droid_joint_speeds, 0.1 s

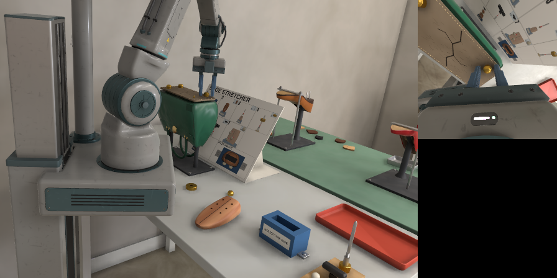R joints -30 21 34 109 -15 54 167, 300 387 290, 1 0 -100, 100 -10 1, 30. Torso joints 555. Base. Camera 104 -886 555, 16 93 -32, 99 -14 9

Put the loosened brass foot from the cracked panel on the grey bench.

[0.50, 0.15, 0.64, -0.01, -0.32, 0.05, -1.55, 1.00, 0.004, 0.000, 0.000, 0.00]
